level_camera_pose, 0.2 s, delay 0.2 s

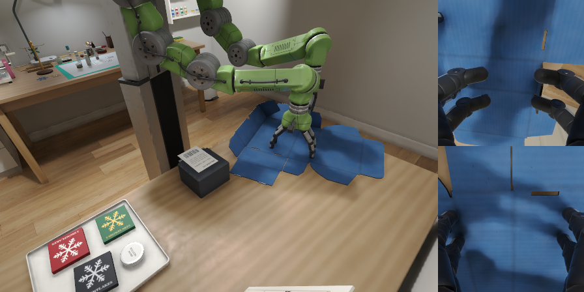R 235 536 701, -1 100 0, -89 -1 46, 124, tips 19 -71 147, 18 69 147, -18 69 147, -18 -71 147. L 305 471 829, -4 99 -10, 46 11 88, 48, tips 18 32 132, 18 -32 132, -18 -32 133, -18 32 132. Base. Camera 554, -3 59 81, 100 6 0
R559634425499600500411499546124t500500500i500500500m500500500r500500500 L576618457496599490546511588048t500500500i500500500m500500500r500500500 B500500500

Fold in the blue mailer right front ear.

R546618420498600501411498546114t500505500i500495500m500495500r500507500 L556621461500600499547501589079t500515515i500485514m500485514r500515514
